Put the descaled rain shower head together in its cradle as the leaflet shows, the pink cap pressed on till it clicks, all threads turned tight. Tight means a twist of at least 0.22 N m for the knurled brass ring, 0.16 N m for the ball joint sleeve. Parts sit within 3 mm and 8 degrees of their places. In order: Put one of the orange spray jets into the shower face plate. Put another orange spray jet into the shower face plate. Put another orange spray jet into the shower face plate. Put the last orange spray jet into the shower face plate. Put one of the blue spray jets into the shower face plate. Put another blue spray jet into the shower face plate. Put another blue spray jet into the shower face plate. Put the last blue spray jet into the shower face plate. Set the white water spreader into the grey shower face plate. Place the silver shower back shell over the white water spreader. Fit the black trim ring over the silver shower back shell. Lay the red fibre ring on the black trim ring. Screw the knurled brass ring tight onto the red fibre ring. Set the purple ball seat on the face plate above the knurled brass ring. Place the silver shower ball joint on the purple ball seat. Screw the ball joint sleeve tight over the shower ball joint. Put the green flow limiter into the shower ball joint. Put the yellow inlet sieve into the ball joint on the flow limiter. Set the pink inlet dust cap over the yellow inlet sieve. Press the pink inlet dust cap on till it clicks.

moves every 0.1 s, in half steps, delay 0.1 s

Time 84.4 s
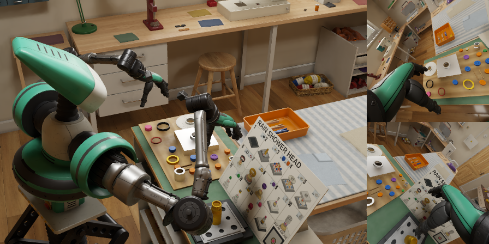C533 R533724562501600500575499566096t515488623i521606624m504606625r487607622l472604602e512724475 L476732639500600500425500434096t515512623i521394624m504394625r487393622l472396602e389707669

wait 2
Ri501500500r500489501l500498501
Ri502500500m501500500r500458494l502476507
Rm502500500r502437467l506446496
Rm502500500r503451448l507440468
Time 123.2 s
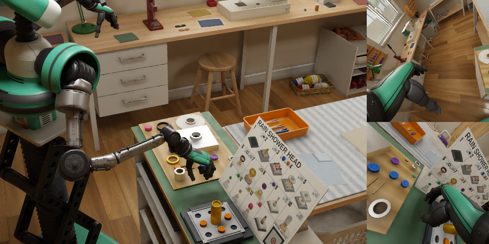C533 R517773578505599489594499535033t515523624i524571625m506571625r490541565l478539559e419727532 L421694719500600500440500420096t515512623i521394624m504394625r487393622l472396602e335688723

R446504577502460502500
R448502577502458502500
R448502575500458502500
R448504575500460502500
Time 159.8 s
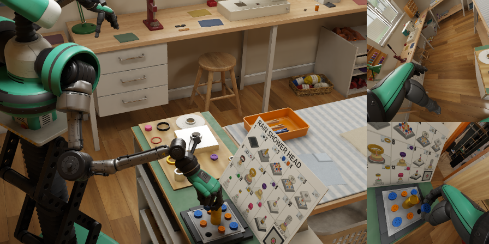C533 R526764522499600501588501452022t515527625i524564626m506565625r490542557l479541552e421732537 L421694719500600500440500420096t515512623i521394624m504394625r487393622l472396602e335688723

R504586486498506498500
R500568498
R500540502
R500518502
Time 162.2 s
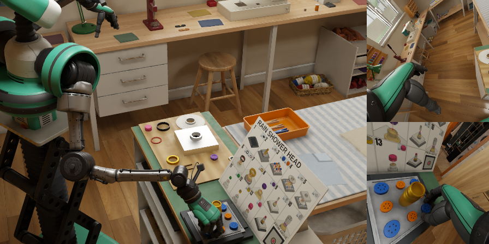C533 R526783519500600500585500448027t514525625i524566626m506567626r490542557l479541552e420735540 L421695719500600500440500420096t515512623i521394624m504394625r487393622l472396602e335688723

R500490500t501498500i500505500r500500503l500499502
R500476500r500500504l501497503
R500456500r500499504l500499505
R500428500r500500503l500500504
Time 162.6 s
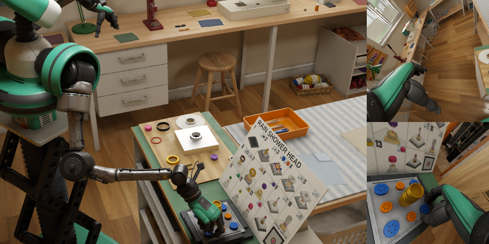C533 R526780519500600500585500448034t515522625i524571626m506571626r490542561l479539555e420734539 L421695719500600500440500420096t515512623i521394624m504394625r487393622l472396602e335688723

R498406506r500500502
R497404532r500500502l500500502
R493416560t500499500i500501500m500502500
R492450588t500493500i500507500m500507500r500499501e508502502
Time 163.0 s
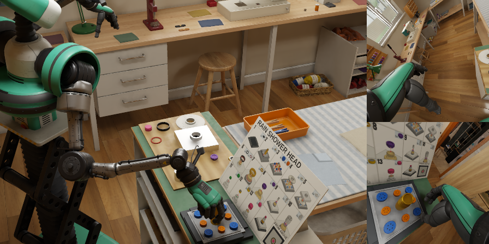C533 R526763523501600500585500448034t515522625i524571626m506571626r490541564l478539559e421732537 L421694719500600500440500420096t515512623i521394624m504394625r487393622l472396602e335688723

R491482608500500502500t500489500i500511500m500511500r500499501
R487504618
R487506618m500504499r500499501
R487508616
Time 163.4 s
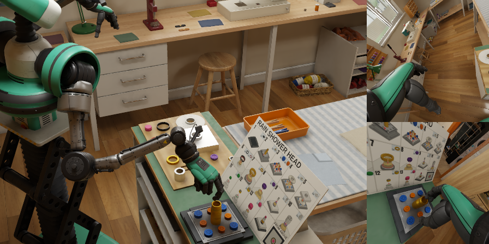C533 R524759544500600500585500448055t515512625i524582626m506582626r490540565l478539559e423735541 L421695719500600500440500420096t515512623i521394624m504394625r487393622l472396602e335688723

R489508618
R489508618e527514527
R489506618
R489508616
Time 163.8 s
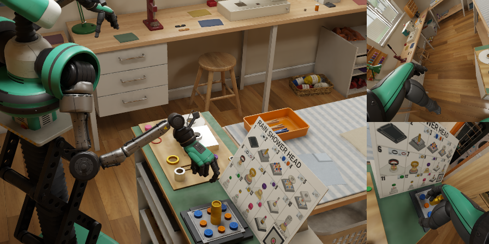C533 R522761568500600500585500448056t515511625i524582626m506582625r490540566l478539559e428738546 L421694719500600500440500420096t515512623i521394624m504394625r487393622l472396602e335688723

R489508616
R489508616
R487506616
R489506616e543510555
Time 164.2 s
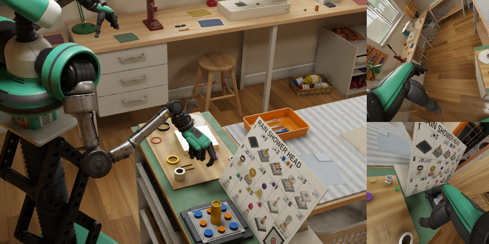C533 R520762591500600500585500448056t515511625i524582626m506582625r490540566l478539559e435742556 L421695719500600500440500420096t515512623i521394624m504394625r487393622l472396602e335688723

R489508616498498500500
R489510616
R487512618500500500500
R487514618
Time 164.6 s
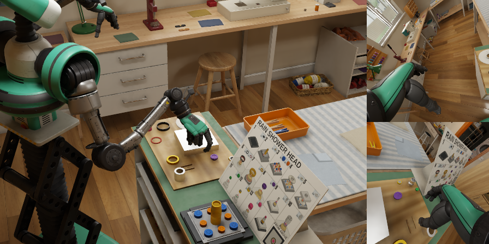C533 R518764615500600499586499448056t515511625i524582626m506582625r490540566l478539559e443744570 L421694719500600500440500420096t515512623i521394624m504394625r487393622l472396602e335688723

R487516616
R489518614
R489520614
R487522614
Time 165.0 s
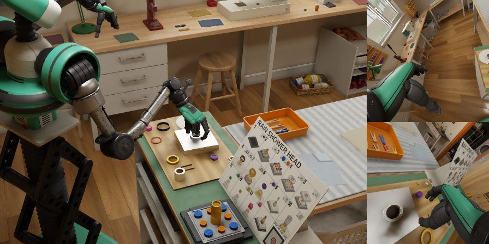C533 R516768639500600499585500448056t515511625i524582626m506582625r490540566l478539559e447744587 L421695719500600500440500420096t515512623i521394624m504394625r487393622l472396602e335688723

R487524614
R487526614e508480586
R489526614
R489528612
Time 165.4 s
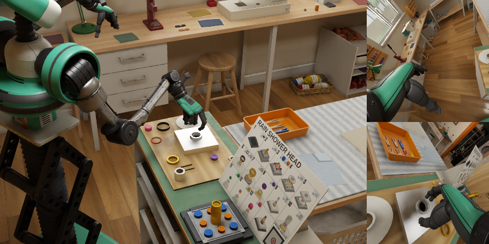C533 R514773662500600499585500448056t515511625i524582626m506582625r490540566l478539559e449740606 L421695719500600500440500420096t515512623i521394624m504394625r487393622l472396602e335688723

R489528612
R489528608
R488526598
R492528568
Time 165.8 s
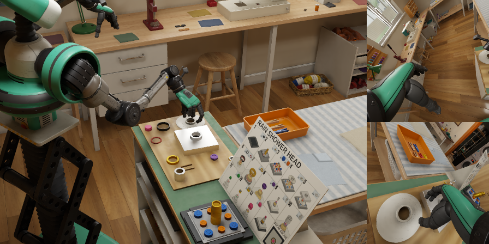C533 R512778684499600499585500448056t515511625i524582626m506582625r490540566l478539559e449730625 L421695719500600500440500420096t515512623i521394624m504394625r487393622l472396602e335688723

R495530538
R498522512
hold
hold
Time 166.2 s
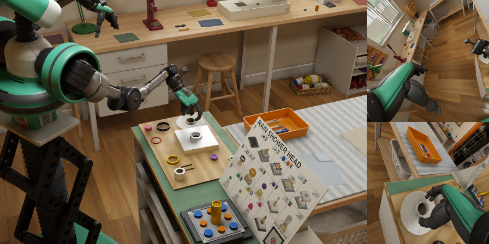C533 R511783692500600500586500448056t515511625i524582626m506582625r490540566l478539559e449725630 L421695719500600500440500420096t515512623i521394624m504394625r487393622l472396602e335688723

R500500500
hold
hold
R500510498
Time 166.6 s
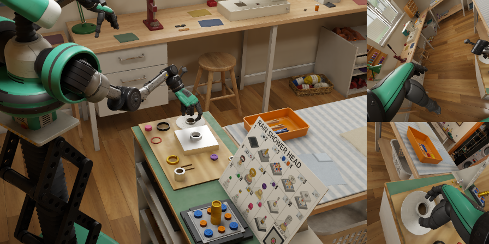C533 R511783692500600500586500448056t515511625i524582626m506582625r490540566l478539559e449725630 L421695719500600500440500420096t515512623i521394624m504394625r487393622l472396602e335688723

R502520498t500504500i500498500m500498501
R502524498t500506500i500495500m500495501
R500520500m500495500
R500512500t500505500i500495500m500494500
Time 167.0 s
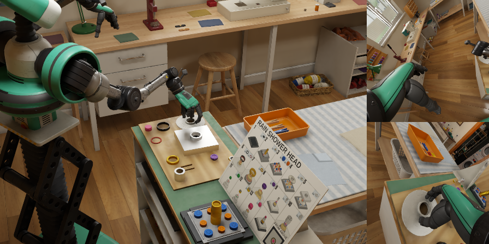C533 R511787692499600500586501448048t515516625i524579626m506579626r490540566l478539559e449725631 L421695719500600500440500420096t515512623i521394624m504394625r487393622l472396602e335688723

Rt500505500i500494500m500494500
Rt500500499m500494500
Rm500500499
R500502500500500500500t500507499m500498499
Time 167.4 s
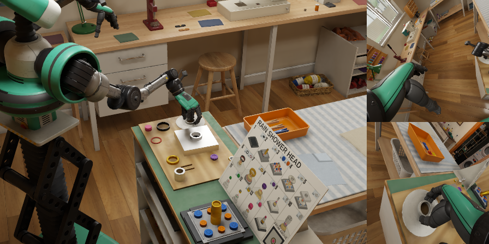C533 R511788692500600500586500448044t515515625i524574626m506574626r490540566l478539559e449724631 L421694719500600500440500420096t515512623i521394624m504394625r487393622l472396602e335688723

Rt501513499i500498499m500497499r500501498l501500498
Rt501515498i499496499m500494499r500500497
R500492498i499494499m500493498r500500497l501500497
R500476498r500500497
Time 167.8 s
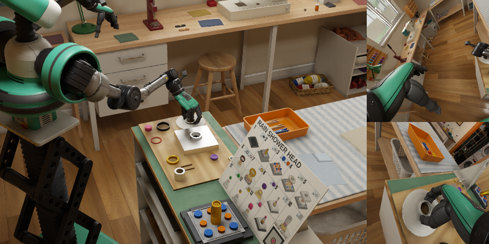C533 R511788692500600500586500448042t515518624i524574625m506575625r491540564l479539558e449725631 L421695719500600500440500420096t515512623i521394624m504394625r487393622l472396602e335688723

R502452490r500500497l500500498
R503432472r500500497l500500498
R509434442
R514448412r500500497l500501498
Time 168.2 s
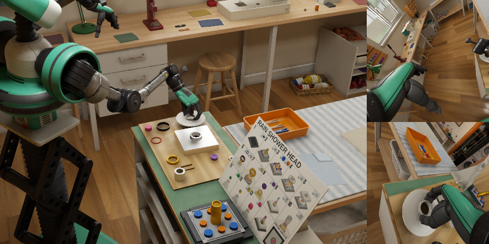C533 R512778688500600500586500448041t515518624i524574625m506574625r491540560l479539555e449730624 L421695719500600500440500420096t515512623i521394624m504394625r487393622l472396602e335688723

R517466390
R517470384r499501498l500501498e510544402
R519472384498498500500
R517472386
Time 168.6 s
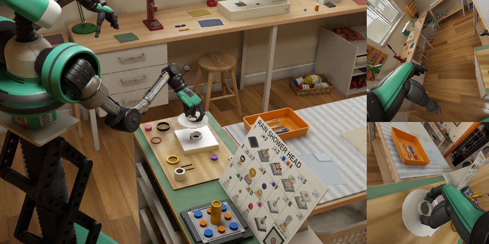C533 R515770667500600501586500448041t515518624i524574625m506574625r490540558l479541552e450739605 L421695719500600500440500420096t515512623i521394624m504394625r487393622l472396602e335688723

R517474386r500501499l500501499
R517474386500500502500
R519476386
R519480384r500502499
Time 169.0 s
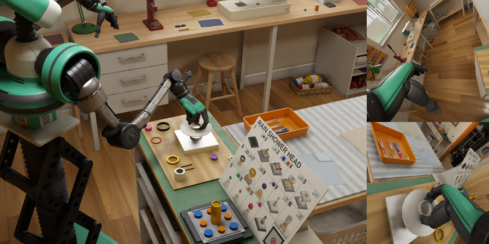C533 R518765644500600501586500449041t515518624i524574625m506574625r490541557l478542551e449743587 L421695719500600500440500420096t515512623i521394624m504394625r487393622l472396602e335688723

R517484384
R517486386498498500500
R517488386e482492416
R519490384e478490419
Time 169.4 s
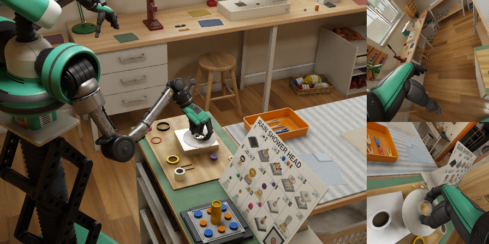C533 R521762620500600500587500450041t515518624i524574625m506574625r490543556l478542551e446743570 L421695719500600500440500420096t515512623i521394624m504394625r487393622l472396602e335688723

R517492384500500500500e472490425
R517494384
R517494384
R517494384
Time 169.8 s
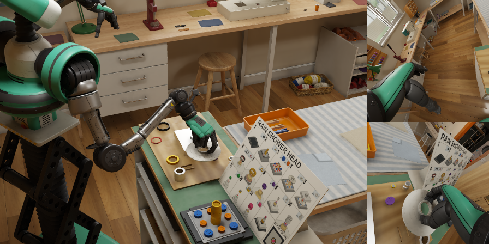C533 R525760597500600500587500450041t515518624i524574625m506574625r490543556l478542551e439741557 L421695719500600500440500420096t515512623i521394624m504394625r487393622l472396602e335688723

R517494384500500500500
R517494384
R517494384e473482457
R517494384
